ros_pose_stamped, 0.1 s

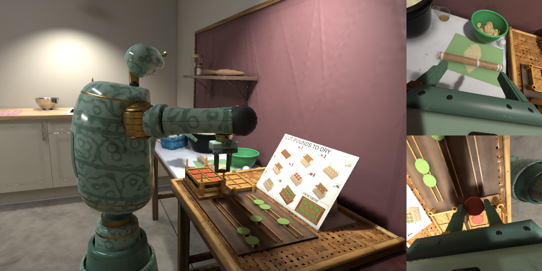R 419 -133 188, 0 -2 -100, -100 0 0, 42. L 461 403 203, 77 4 -64, 5 -100 -1, 110. Base. Camera -45 -1102 563, 35 91 -21, 93 -35 3
right_pose: {position: {x: 0.4192, y: -0.1327, z: 0.1878}, orientation: {x: 0.706, y: -0.708, z: 0.004, w: 0.008}}
right_gripper: {position: 0.0417}
left_pose: {position: {x: 0.4606, y: 0.4026, z: 0.2034}, orientation: {x: -0.906, y: -0.019, z: -0.423, w: 0.014}}
left_gripper: {position: 0.1100}
base: {forward: 0.0000, left: 0.0000, turn_left: 0.000}

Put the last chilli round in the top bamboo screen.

right_pose: {position: {x: 0.3921, y: -0.0817, z: 0.1883}, orientation: {x: 0.707, y: -0.707, z: 0.001, w: 0.008}}
left_pose: {position: {x: 0.4607, y: 0.4027, z: 0.2033}, orientation: {x: -0.906, y: -0.019, z: -0.423, w: 0.013}}
base: {forward: 0.0001, left: -0.0002, turn_left: 0.000}
